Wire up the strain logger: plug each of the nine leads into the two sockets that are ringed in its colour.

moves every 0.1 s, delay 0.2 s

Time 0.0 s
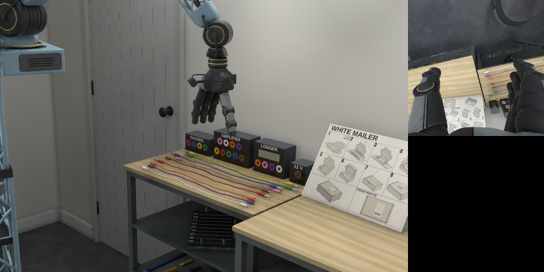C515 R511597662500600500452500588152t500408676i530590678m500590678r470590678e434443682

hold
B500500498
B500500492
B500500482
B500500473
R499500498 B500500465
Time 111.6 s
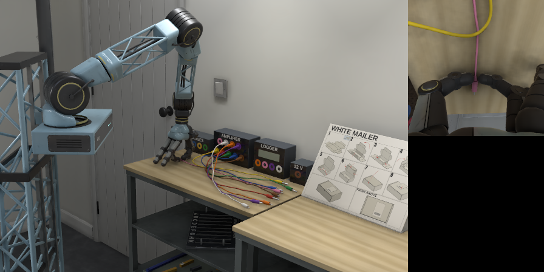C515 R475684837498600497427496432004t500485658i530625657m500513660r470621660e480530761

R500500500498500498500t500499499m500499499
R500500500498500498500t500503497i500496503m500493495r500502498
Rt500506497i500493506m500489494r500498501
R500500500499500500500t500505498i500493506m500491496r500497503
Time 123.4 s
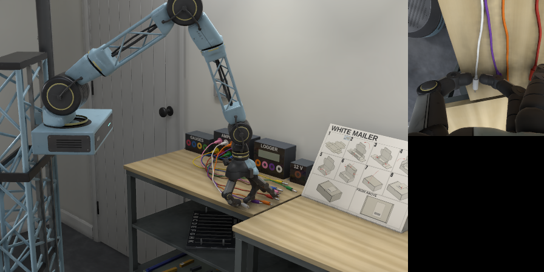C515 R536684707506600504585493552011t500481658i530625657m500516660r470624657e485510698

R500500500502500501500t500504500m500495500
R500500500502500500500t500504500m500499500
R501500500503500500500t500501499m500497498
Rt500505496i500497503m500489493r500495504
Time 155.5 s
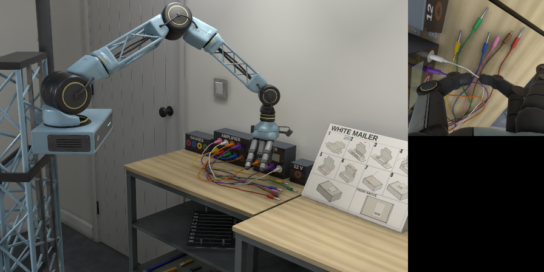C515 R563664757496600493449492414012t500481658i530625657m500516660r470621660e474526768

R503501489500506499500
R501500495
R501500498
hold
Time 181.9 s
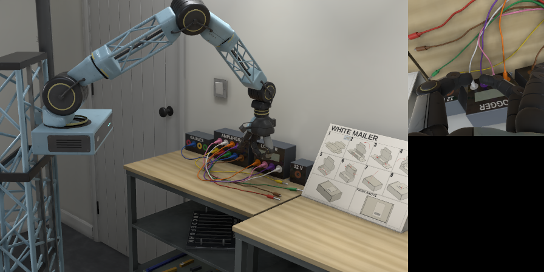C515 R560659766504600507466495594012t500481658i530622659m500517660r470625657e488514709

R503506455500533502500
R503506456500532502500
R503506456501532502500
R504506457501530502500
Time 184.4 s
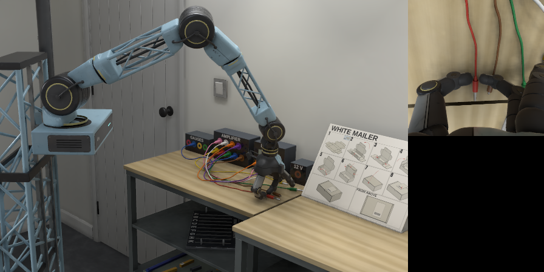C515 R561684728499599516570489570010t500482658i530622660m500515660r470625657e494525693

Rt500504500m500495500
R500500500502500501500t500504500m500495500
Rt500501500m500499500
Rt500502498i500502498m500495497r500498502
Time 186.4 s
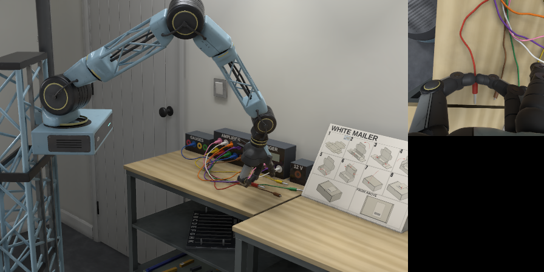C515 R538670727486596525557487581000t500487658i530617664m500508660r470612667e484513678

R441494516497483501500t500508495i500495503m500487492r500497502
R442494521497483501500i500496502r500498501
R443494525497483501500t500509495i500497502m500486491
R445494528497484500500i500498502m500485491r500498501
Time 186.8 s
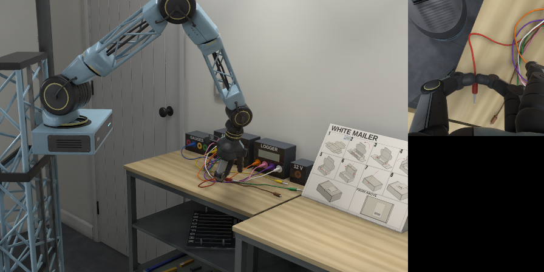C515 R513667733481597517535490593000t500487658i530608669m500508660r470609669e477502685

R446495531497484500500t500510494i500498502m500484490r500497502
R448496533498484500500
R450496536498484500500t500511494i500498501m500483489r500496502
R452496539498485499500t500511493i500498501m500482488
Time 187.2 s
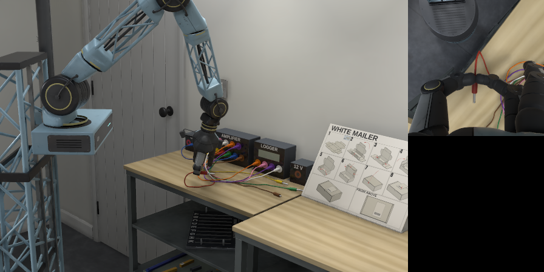C515 R490665746479597508511494599000t500487658i530606671m500508660r470606670e472495699

R454497543498485499500t500512493i500497502r500496502
R457497545498484499500t500509495i500494503m500486492r500493504
R460498545498484499500t500507496m500488493r500492504
R463498547498485499500
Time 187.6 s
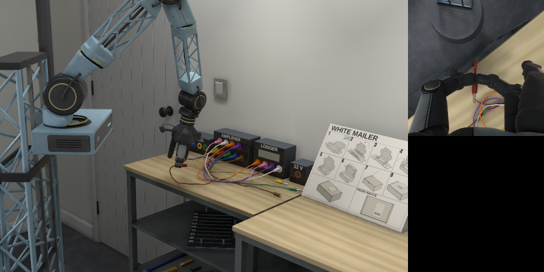C515 R471664763480598500488497599000t500488658i530603673m500508660r470602673e467491719

R466498550498485499500i500496502
R470499553498485499500i500496502r500498501
R473500555499484499500
R477500557499484498500
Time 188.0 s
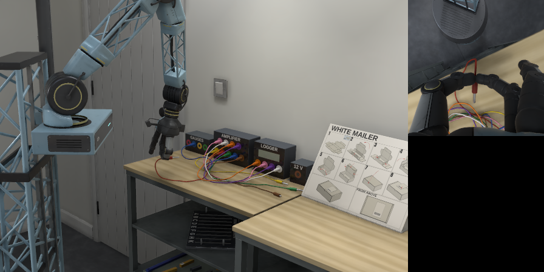C515 R457663784482598493466501594000t500488658i530597675m500508660r470595676e460491740

R482500558499484498500
R487500560499484498500
R494501561500484498500t500508495i500499500m500487492
R499502561500485498500t500510494m500484490
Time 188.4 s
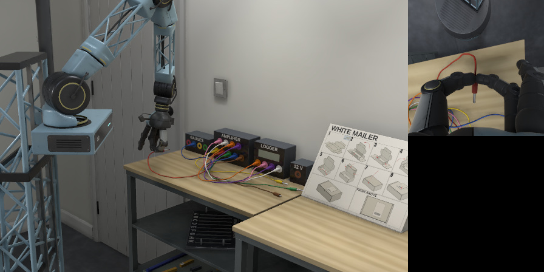C515 R449663809487598487445504583000t500488658i530596676m500508660r470594676e456497758

R506502561500488498500t500511493m500482488
R513502560500492498500t500512492m500480487
R519502559t500513492m500479486
R524502556501499499500t500515491m500477484
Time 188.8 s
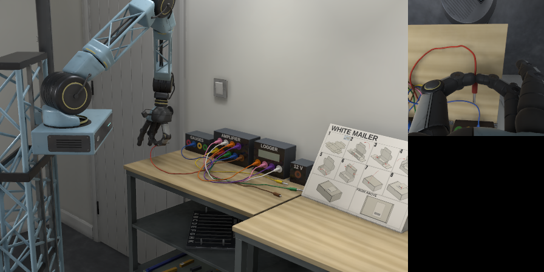C515 R451664835492598484431506572000t500488658i530595676m500508660r470594677e455507772

R528502551t500515490m500476483
R528504544
R525508533t500515490
R519514522
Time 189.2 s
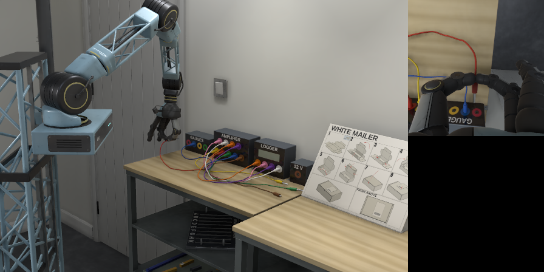C515 R462665857493598484430507571000t500488658i530595676m500508661r470594677e458521782

R513517514
R509517509
R507513505i500499500m500477484
R504507502t500511493i500497501m500482488r500498501
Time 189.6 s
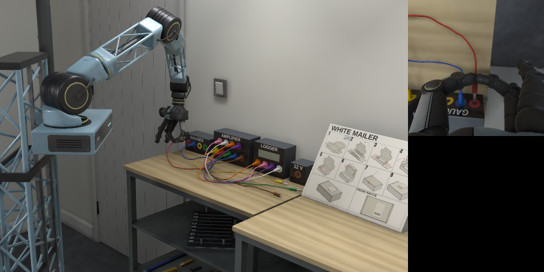C515 R469672865493598484430507571000t500488658i530595676m500508661r470594677e460531787

R502503501t500508495i500496502m500487492r500496501
Ri500499501r500498501
Ri500501500r500501500
R500499499r500502499
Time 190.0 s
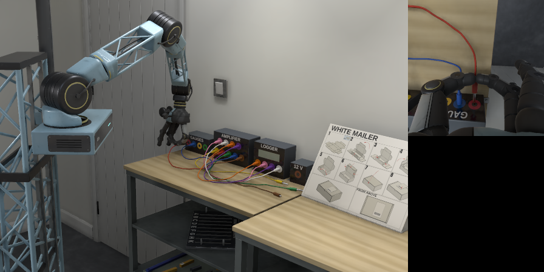C515 R470674866493599484430507572000t500488658i530592678m500508661r470592677e460533788

hold
R500499499500499500500
hold
R500500500500500500500
hold
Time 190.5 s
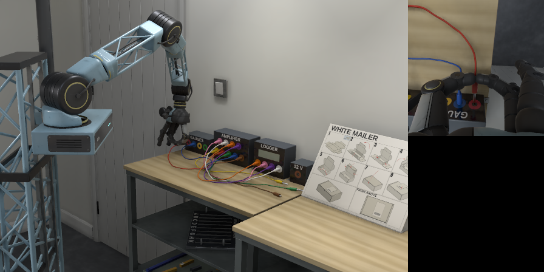C515 R470674865493599484430507571000t500488658i530593677m500508661r470593677e460533788

R501502501499500501500i500502499r500501500
R502503503
R503502504
R504500505
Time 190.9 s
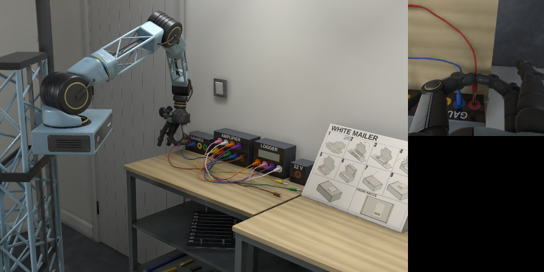C515 R470675866492598483430507571000t500488658i530594677m500508661r470594676e461535788

R505499505
R505500504
hold
hold
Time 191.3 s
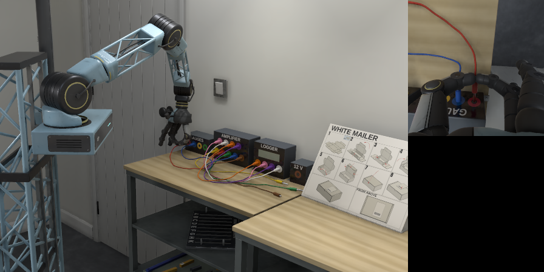C515 R472675868492598483430507571000t500488658i530595676m500508661r470594677e461537789

hold
hold
R503500503502499498500
R505499505504498495500t500506496m500489494
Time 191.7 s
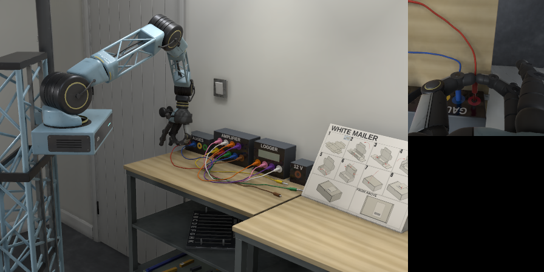C515 R472675868492598483430507571000t500488658i530595676m500508661r470594677e461537789

R506499506505498494500t500506497m500490495
R507499508506498494500t500506496m500490494
R508499508506497494500m500489494
R508498508506498495500t500507495m500489493
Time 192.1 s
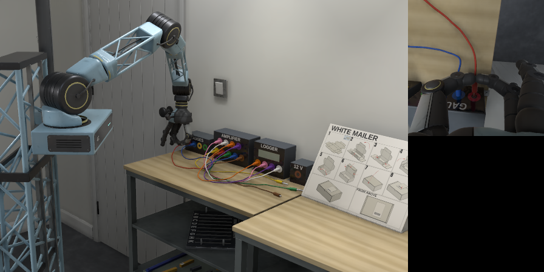C515 R474675870500599489428507569000t500488659i530595676m500508661r470594677e459534789

R510498510504499497500t500508495m500488493
R513497513m500487492
R514497514
R511497512
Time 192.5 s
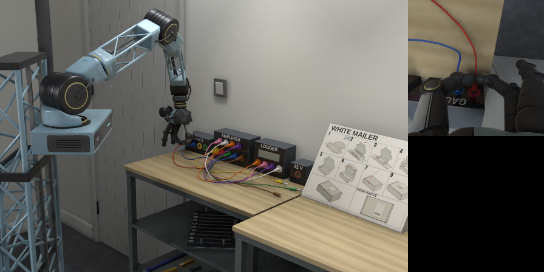C515 R477674873504600494428507569000t500487659i530595676m500508661r470594677e458532789

R513497513
hold
R509497509m500488493
R504499505
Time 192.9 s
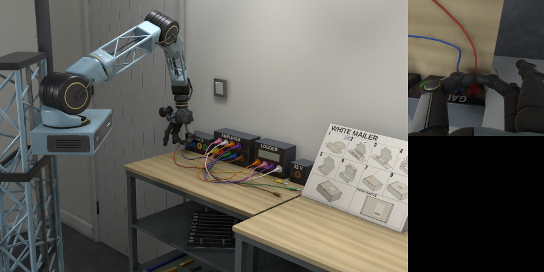C515 R477674873504600493428508569000t500487659i530595676m500508661r470594677e458533790

R501499501
R499500499501499499500
R499500498
hold
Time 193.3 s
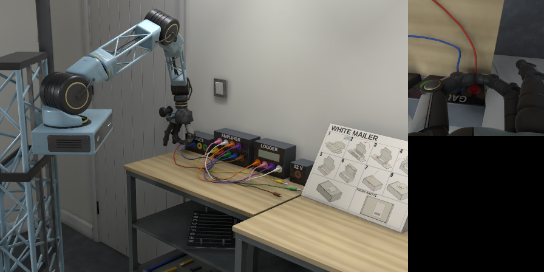C515 R477674873505600495428507569000t500487659i530595676m500508661r470594677e457531789

hold
R500500499t500504498m500494497
Rt500500499m500499500
Rt500499500m500501500
R500498499t500499500
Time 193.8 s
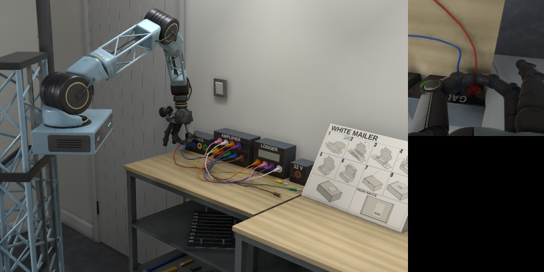C515 R477674873505600495427507568000t500487659i530595676m500509661r470594677e457531789

R499490499t500499500m500502500
R499480496t500498500m500502500
R505475486500501500500t500495500i500507497m500506500r500507497
R513476473499503500500t500499499i500517491m500502499r500517491
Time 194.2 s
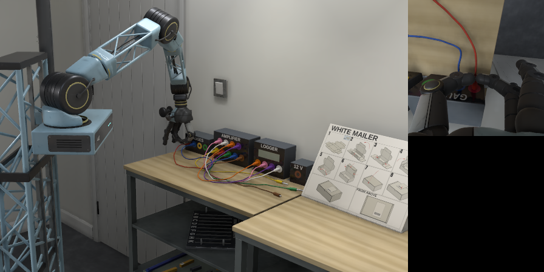C515 R476670872506600495427507568001t500486659i530595676m500510661r470594677e457528788

R523479461499507500500t500497499i500520488m500504499r500517491
R529482452499510499500t500497499i500519487m500504499r500516490
R532484448498512499500t500498500i500514489r500512491
R533485448498512499500t500499500i500510492m500502500r500507494
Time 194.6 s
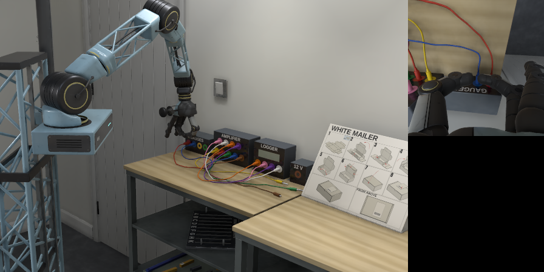C515 R485661857506600494434509574009t500482658i530614665m500515660r470613667e459516777

R534487448498512499500r500505496
R535488449497513499500r500505496
R536488449497513499500i500502499
R535490449497513499500r500505496
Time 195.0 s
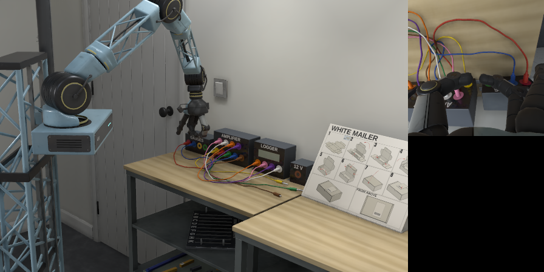C515 R499656835506599490449512585012t500481658i530624658m500517660r470619662e462507764

R535490448497512499500r500504496
R535491448497512499500
R536492450498513499500r500504497e511493473
R536494449498513499500r500503497
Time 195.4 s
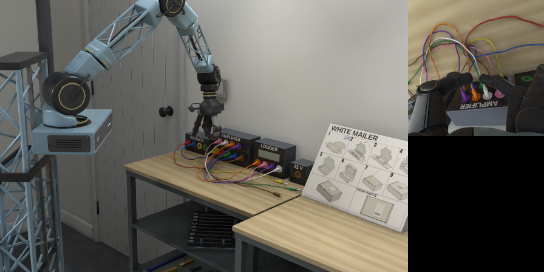C515 R514651813505599486465515592012t500481658i530625657m500517660r470621660e465502753

R537496449497513500500r500503497
R537497450497513500500
R538498450497513499500
R538498449497512499500
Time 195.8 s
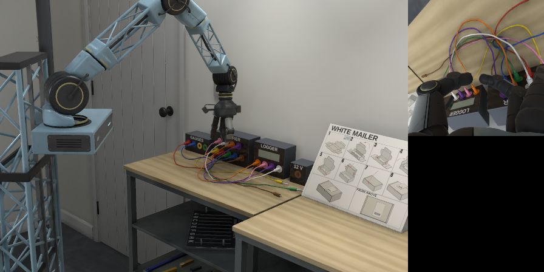C515 R529650791503598482484518597012t500481658i530625657m500517660r470624657e470502743

R537501449498512500500
R537504449498513500500
R537506449497513500500
R538505450497513499500
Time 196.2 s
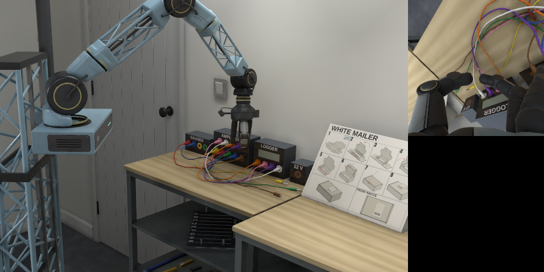C515 R545650769499598479502521598012t500481658i530625657m500517660r470624657e476505734

R537506450497512500500
R538506449498512500500
R538507449498513500500
R537506450497512500500
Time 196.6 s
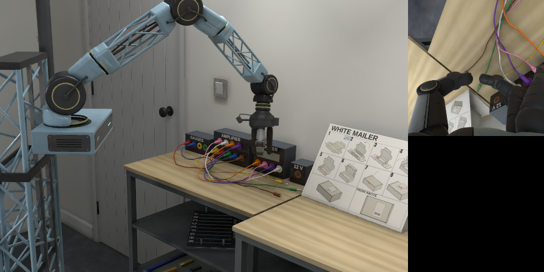C515 R561652748494597476520525595012t500481658i530625657m500517660r470624657e484512726

R535506453498510500500
R531506458499507500500
R523504467499504499500
R515502480
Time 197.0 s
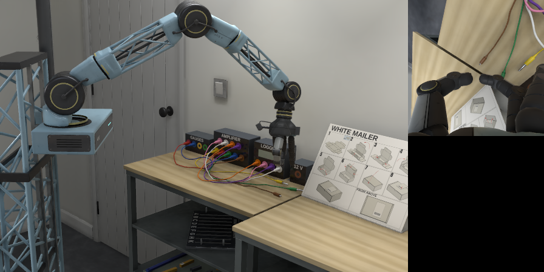C515 R575655727489596475534527590012t500481658i530625657m500517660r470624657e492522718

R508500491
R503500496
hold
hold
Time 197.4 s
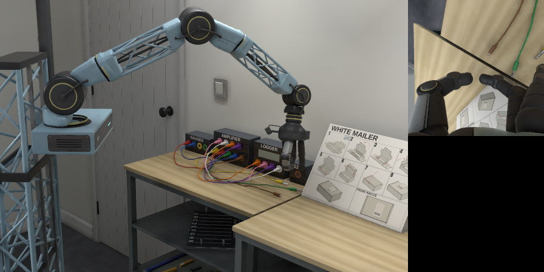C515 R580656721490596474535528589012t500481658i530625657m500517660r470624657e493525716

hold
R500500500
R500502500
R497510501
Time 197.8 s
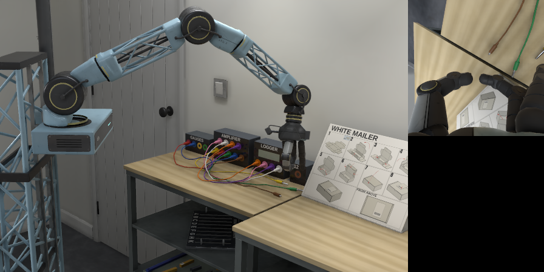C515 R580656721490596474535528589012t500481658i530625657m500517660r470624657e493525716

R495519502500501500500
R494526503
R494528503500501500500
R496525502
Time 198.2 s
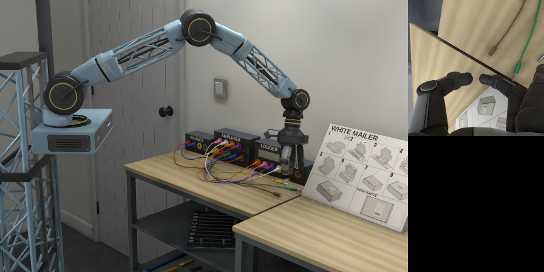C515 R578663722490596474536528589012t500481658i530625657m500517660r470624657e495528717

R498522500
R500520499
R499519499
R496513496
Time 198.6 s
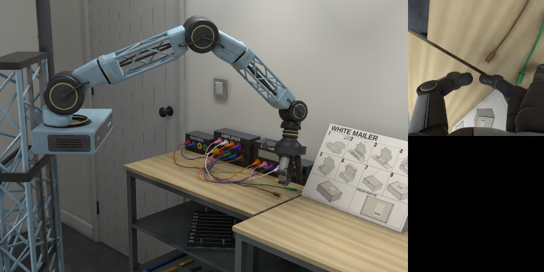C515 R577673723490596474537528589012t500481658i530625657m500517660r470624657e497534718

R493506493
R488501488
R485499485
R484499484
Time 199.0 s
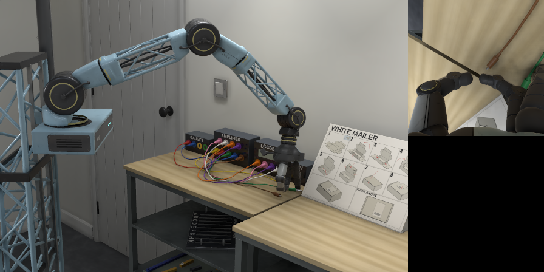C515 R574676720490596474537528589012t500481658i530625657m500517660r470625657e497533717

R486500486
R491500491500500501500
hold
hold
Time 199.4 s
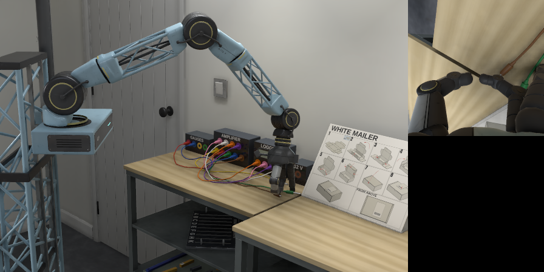C515 R568676714490596474536528589012t500481658i530625657m500517660r470625657e495529714

hold
R500498500
R500490500t500496500m500504500
R501481502501499500500t500495500m500505500
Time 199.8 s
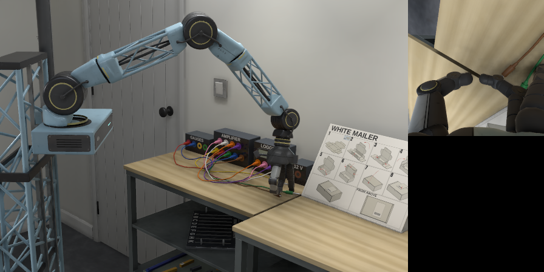C515 R568676714489596474536528589012t500481658i530625657m500517660r470625657e496529714

R504474511504494498500
R508474521508488497500
R511482531512482497500
R513492537516478498500
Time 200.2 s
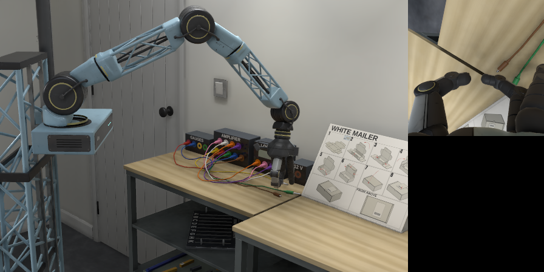C515 R570667719494598479529522593021t500477658i530625657m500521660r470625657e492522711

R514497537517477498500
R514498534516479499500
R511498526512485500500
R507500518507492500500
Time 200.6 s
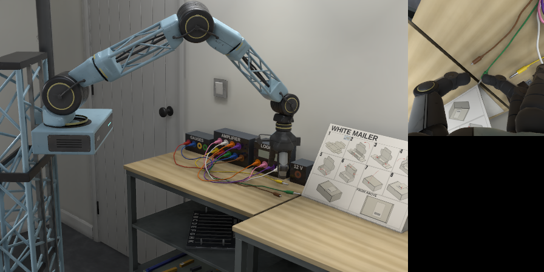C515 R576664734500600500498500600022t500477658i530625657m500522660r470625657e493523701

R504500510504496500500
R501500505
hold
hold
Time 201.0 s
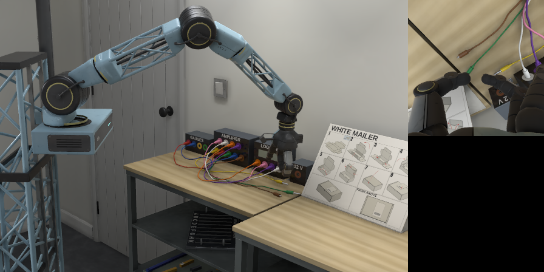C515 R578664740499600506489494599022t500477658i530625657m500522660r470625657e494526698

hold
R501508500500499500500
R503518500
R504528500500499500500
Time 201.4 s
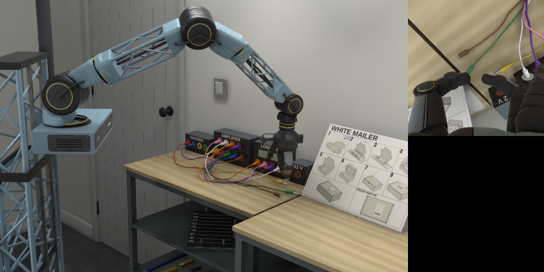C515 R578665740499600507489493599022t500477658i530625657m500522660r470625657e495527698

R504532500500498500500
R502531499
R501527499
R500520500
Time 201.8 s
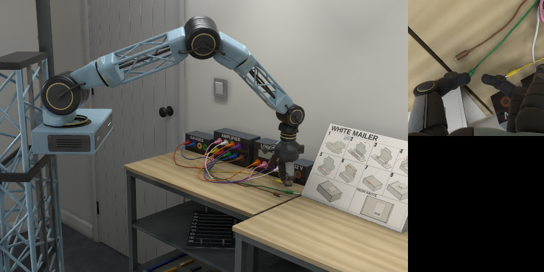C515 R580678740498600507487493599022t500477658i530625657m500522660r470625657e499536699

R500514500t500503500m500498500
R500507499500500500500t500506500m500495500
R500503499m500495500
R500500500500500501500m500495500
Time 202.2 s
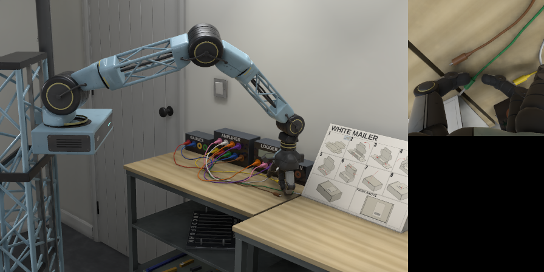C515 R580684740498600507487492599018t500479658i530627655m500520660r470625657e501541698

Rt500503500m500495500
R500501500499500501500t500503500m500495500
R500500500499500501500t500503500m500495500
R500500500500500502500t500504500m500494500
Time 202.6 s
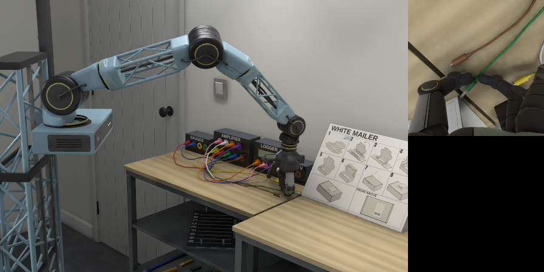C515 R580684739497600508487492599008t500483658i530626655m500514660r470625657e501541698

Rt500504500m500494500
R501501500500501501500t500504500m500494500
R500500501500501501500t500500499m500498499
Rt500503498i500497502m500493496r500498502
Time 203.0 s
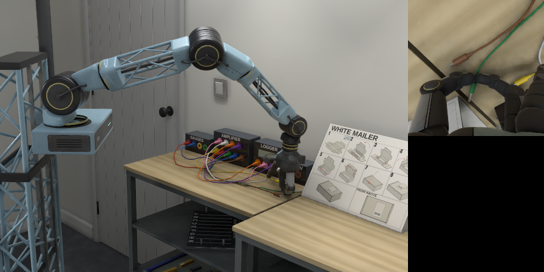C515 R580684739495600508487491599000t500486659i530625656m500509661r470625657e501543698

R500501500t500504498i500496503r500495504
Ri500495504r500494505
R500501500499500500500i500495504r500495504
Ri500495504r500497503
